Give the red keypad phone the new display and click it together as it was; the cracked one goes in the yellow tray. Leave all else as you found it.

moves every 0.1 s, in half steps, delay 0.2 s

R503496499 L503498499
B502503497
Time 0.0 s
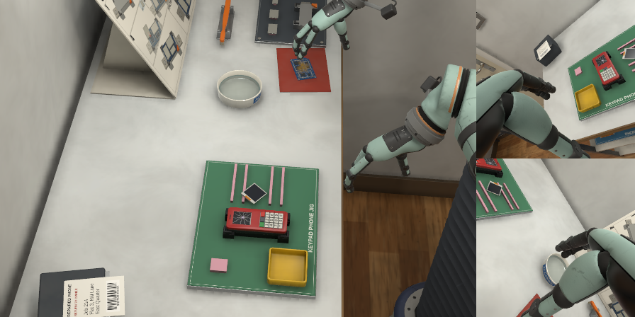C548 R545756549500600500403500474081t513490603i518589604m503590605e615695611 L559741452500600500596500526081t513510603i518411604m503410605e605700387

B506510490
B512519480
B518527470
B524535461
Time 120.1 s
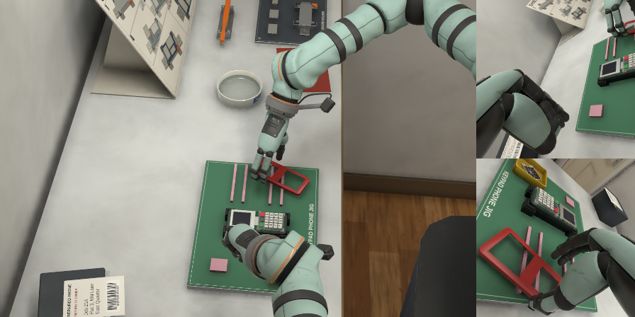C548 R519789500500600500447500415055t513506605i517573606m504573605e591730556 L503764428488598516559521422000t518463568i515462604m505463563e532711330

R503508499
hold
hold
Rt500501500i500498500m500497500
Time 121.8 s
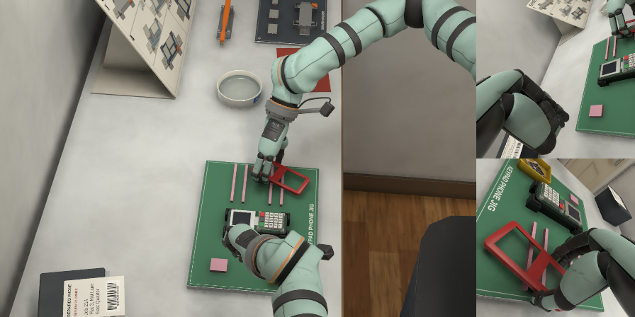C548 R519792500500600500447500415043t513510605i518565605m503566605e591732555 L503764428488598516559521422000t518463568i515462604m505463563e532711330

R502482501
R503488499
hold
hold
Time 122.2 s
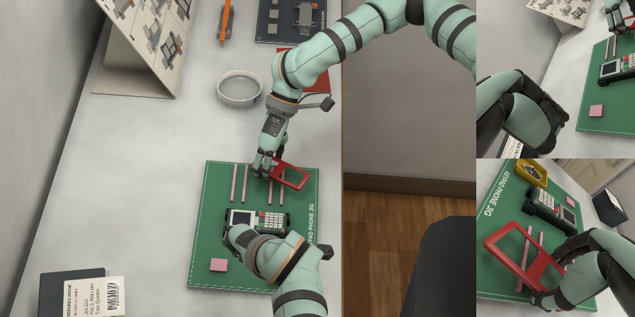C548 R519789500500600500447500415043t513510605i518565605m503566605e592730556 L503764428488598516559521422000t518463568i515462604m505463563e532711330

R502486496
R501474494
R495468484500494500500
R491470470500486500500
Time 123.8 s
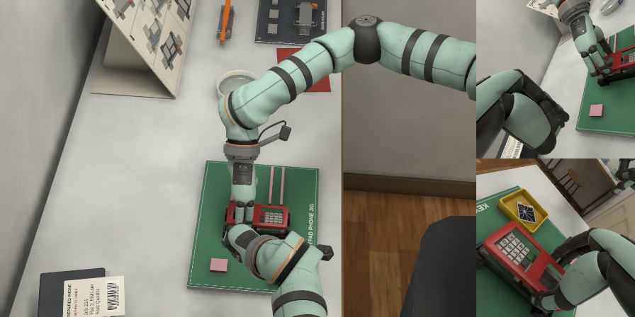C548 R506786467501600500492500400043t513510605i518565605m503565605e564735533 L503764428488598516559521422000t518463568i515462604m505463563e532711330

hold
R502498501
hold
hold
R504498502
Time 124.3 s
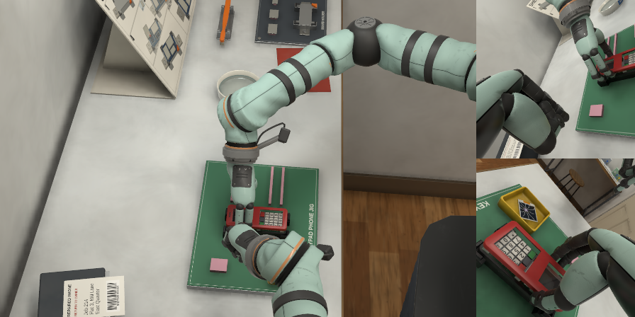C548 R506787467501600500493500400043t513510605i518565605m503565605e563736532 L503764428488598516559521422000t518463568i515462604m505463563e532711330

hold
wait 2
R502498501
R502500501498502499500
R502502501
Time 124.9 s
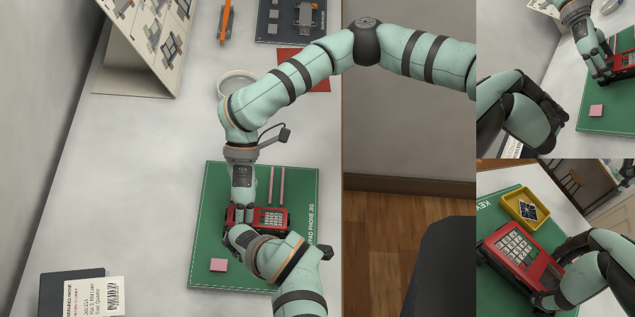C548 R506787467501600500493500400043t513510605i518565605m503565605e564736533 L503764428488598516559521422000t518463568i515462604m505463563e532711330

R502502501
R503504499
R503504499t500514498i499491499m501494499
Rt500505500i500497500m500498500
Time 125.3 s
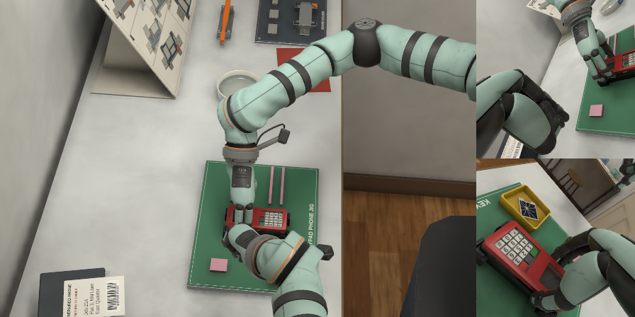C548 R506788467501600500492500400043t513510605i518565605m503565605e564737533 L503764428488598516559521422000t518463568i515462604m505463563e532711330

Rt500499500i500501500m500501500
Rt500499500i500501500
Rt500499500i500502500m500502500
Rt500498500i500502500m500502500
Rt500497500i500503500m500503500
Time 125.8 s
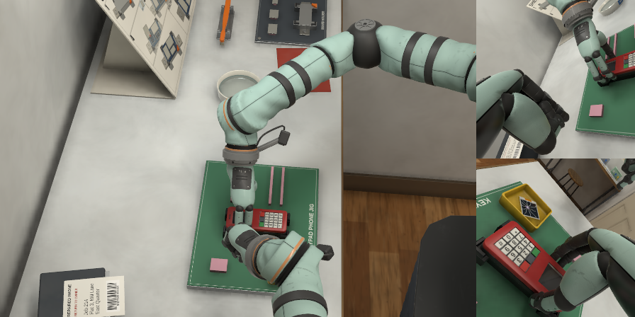C548 R506789467501600500492500400047t513508605i518567605m504567605e564737532 L503764428488598516559521422000t518463568i515462604m505463563e532711330

Rt500498500m500503500
Rt500501500i500503500
hold
Ri500501500m500501500
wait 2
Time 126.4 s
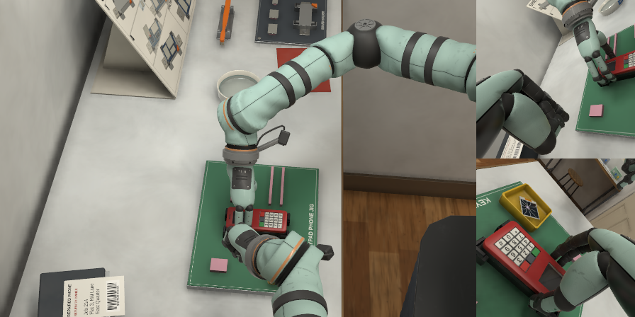C548 R506789467501600500492500400051t513507605i518571605m504571605e564737532 L503764428488598516559521422000t518463568i515462604m505463563e532711330

hold
hold
R503496499
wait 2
R504486500
R504478500
R512480499501500503500
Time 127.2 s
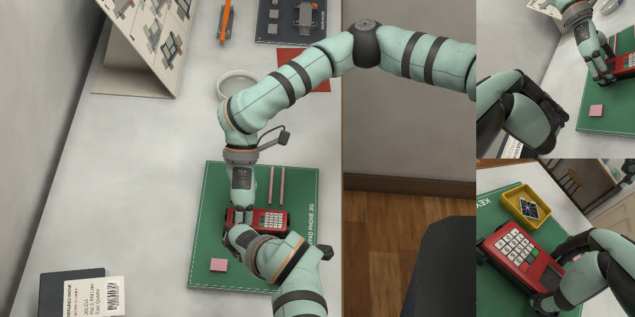C548 R506788467501600500492500400051t513507605i518571605m504571605e564737532 L503764428488598516559521422000t518463568i515462604m505463563e532711330

R519486498
R522492500
R523496498
R514498498500500500500
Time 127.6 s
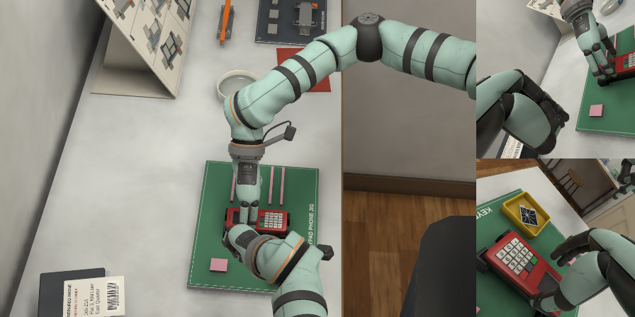C548 R508785467500600500492500400051t513507605i518571605m504571605e565735534 L503764428488598517559521422000t518463568i515462604m505463563e532711330

R507498499
hold
Rt500503500i500497500m500497500
Rt500508500i500492500m500492500
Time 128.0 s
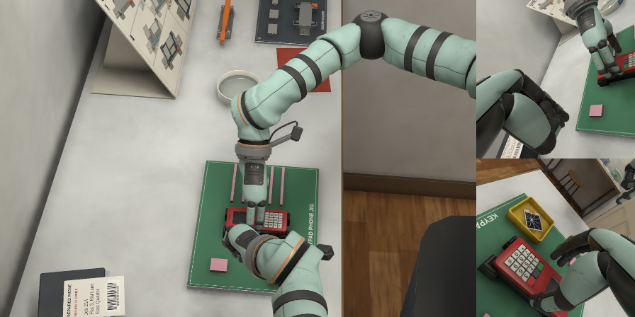C548 R511785467500600500492500400051t513507605i518571605m504571605e566735536 L503764428488598516559521422000t518463568i515462604m505463563e532711330

Rt500512500i500488500m500488500
Rt500504500i500495500m500495500
Rt500505499i500497499m500498499
Rt500501500i500497500m500498500
Rt500504500i500496500m500496500
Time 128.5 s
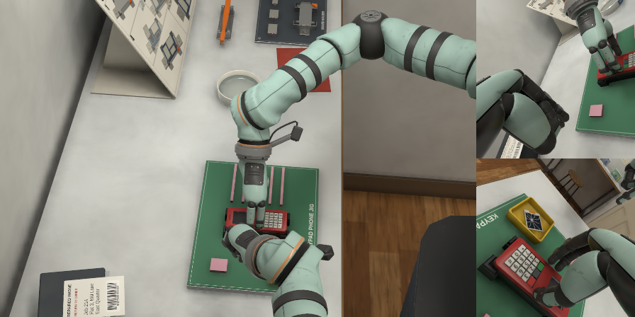C548 R511785467500600500492500400033t513516605i518561606m504561605e566735536 L503764428488598516559521422000t518463568i515462604m505463563e532711330

Rt500503500
Rt500506499i500497499
Rt500501500i500499500
Rt500504499i500497499m500498499
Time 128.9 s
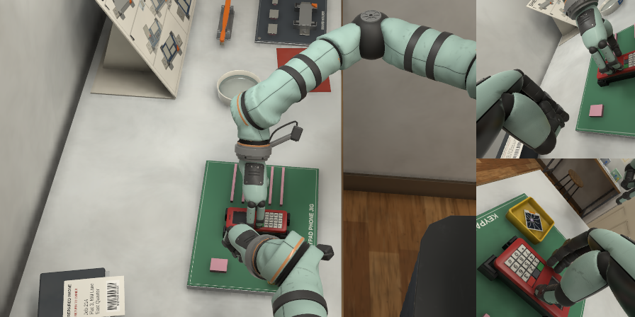C548 R511785467500600500492500400027t513519604i518558605m504559605e566735536 L503764428488598516559521422000t518463568i515462604m505463563e532711330

R502500501t500509498i499494499m500496499
R502504501t500499500i500501500m500500501
R502508501i500503501m500501501
R502510501
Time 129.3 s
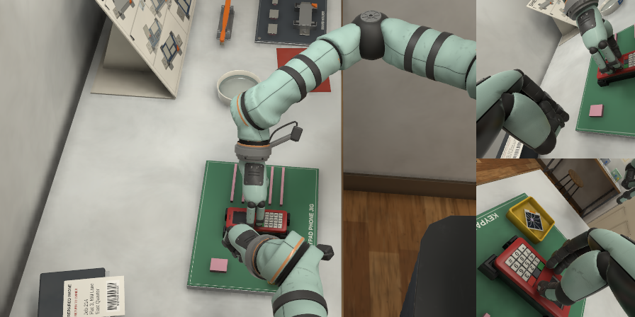C548 R511785467500600500492500400019t513524603i518555604m504557604e566735536 L503764428488598516559521422000t518463568i515462604m505463563e532711330

R502514501i500503501m500503501
R502518501t499495502i500504501
R502518501m500504501
Rt499494502i500505501
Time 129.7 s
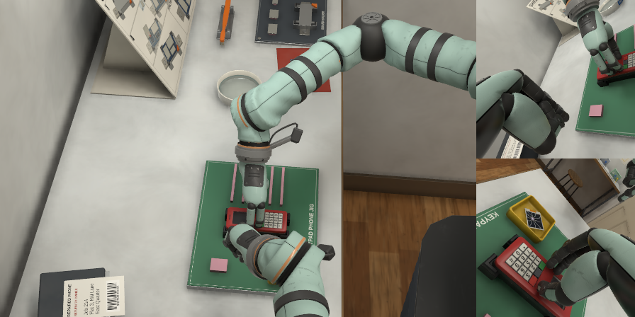C548 R511786467500600500491500400019t513524603i518555605m504556605e566736536 L503764428487598517559521422000t518463568i515462604m505463563e532711330

Ri500506501m499504501
Rt499493501
Rt499492501i500507501m499504501
Rt499491502i501507502
Rt499491502i501508502
R501510503t499490502m500504502
R502500501t499487502i500512502m500506502
R502486501t499480501i500518501m500512501
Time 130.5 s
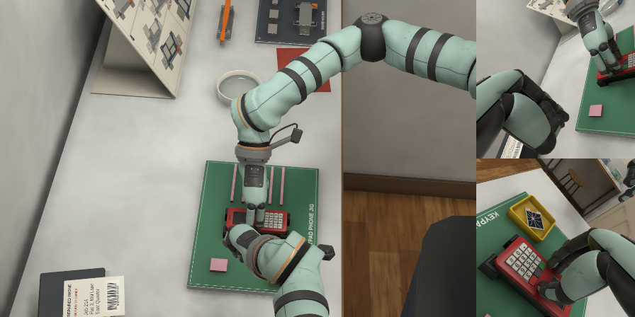C548 R511786467500600500491500400020t513524604i518555605m503558605e566736536 L503764428488598516559521422000t518463568i515462604m505463563e532711330

R502476501t499482499i500517499m501512500
R504478500t500496499i500504499m501505499
Rt500505499i500496499m500498499
Rt500508500i500493500m500496500
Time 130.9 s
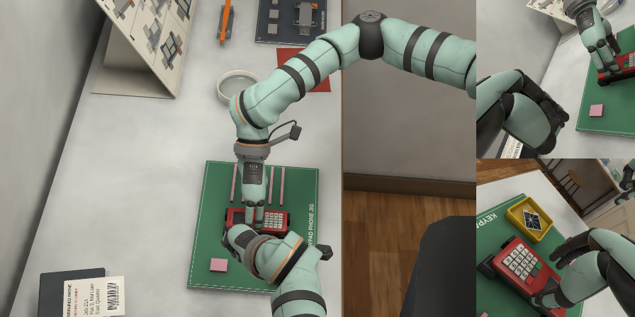C548 R510784467500600500492500400050t512507605i518571606m503568606e566735536 L503764428488598516559520422000t518463568i515462604m505463563e532711330

hold
Rt500503500m500498500
Ri500499500
R503490499500502500500t500494500i500506500m500506500
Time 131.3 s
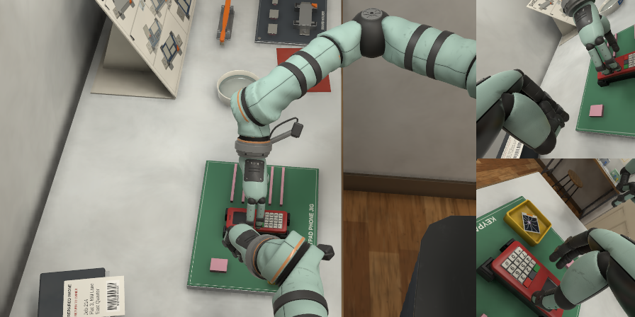C548 R511783467500600500492500400042t512512605i518567605m504567606e566734536 L503764428488598516559521422000t518463568i515462604m505463563e532711330

R503478499500504500500
R504466502500510500500
R504452502500518500500
R506448510500524500500
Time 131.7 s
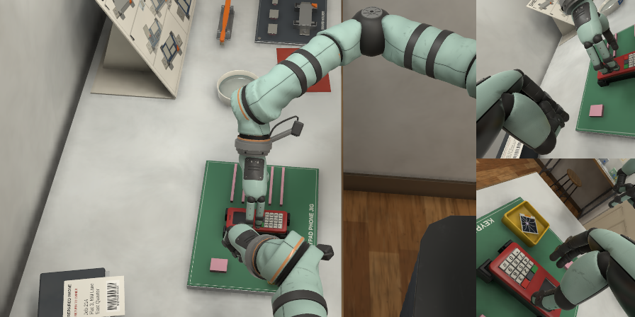C548 R511781467500600500490500400048t512509605i518570605m504570606e566733537 L503764428488598516559521422000t518463568i515462604m505463563e532711330

R513454523500526500500e524460528
R521464538500528500500
R528472550500530500500
R531478558500530500500
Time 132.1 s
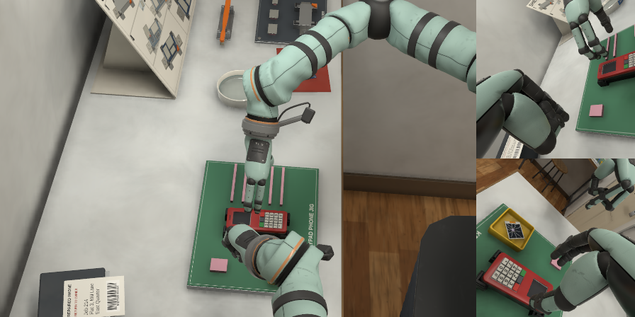C548 R512771469500600500473500404052t512507605i518572605m504572606e570725541 L503764428488598517559521422000t518463568i515462604m505463563e532711330

R533480562500532500500
R532480559500532500500
R529482553500528500500
R525486544499522497500
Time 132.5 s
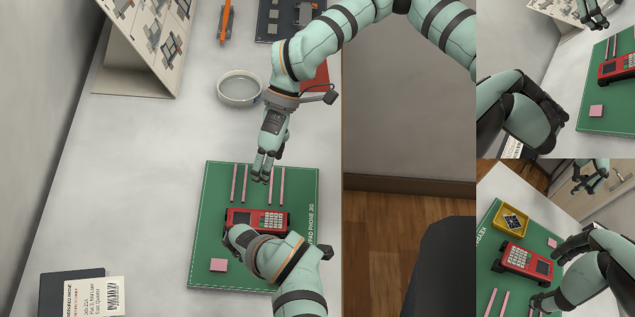C548 R518766482499600500451500413052t512507605i518572605m504572606e583718551 L503764428488598517559521422000t518463568i515462604m505463563e532711330

R518488532499514497500
R511492519500506500500
R505496507
hold
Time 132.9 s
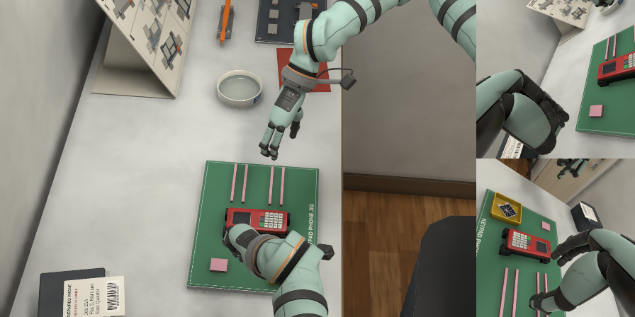C548 R523763492500600500436500423052t512507605i518572605m504572606e594714556 L503764428488598516559521422000t518463568i515462604m505463563e532711330

hold
hold
hold
hold
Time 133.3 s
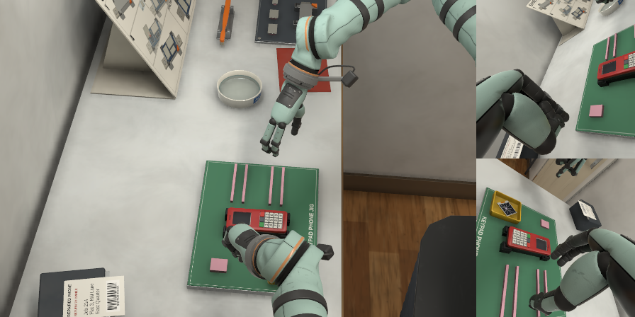C548 R524763493499600500436500423052t512507605i518572605m504572606e595714557 L503764428488598516559521422000t518463568i515462604m505463563e532711330

hold
hold
hold
hold
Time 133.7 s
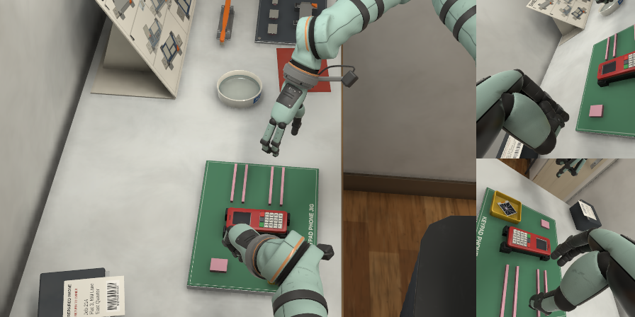C548 R524763493499600500436500423052t512507605i518572605m504572606e595714557 L503764428488598516559521422000t518463568i515462604m505463563e532711330

hold
hold
hold
hold
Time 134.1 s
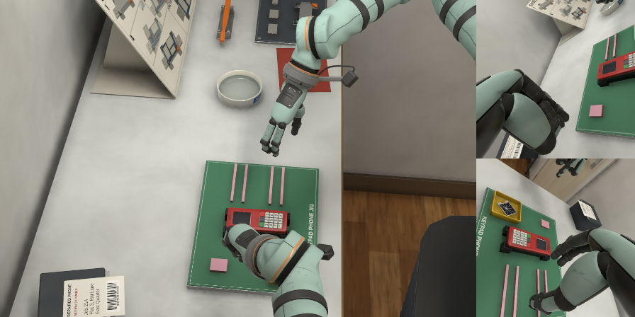C548 R524763493499600500436500423052t512507605i518572605m504572606e595714557 L503764428488598516559521422000t518463568i515462604m505463563e532711330

done
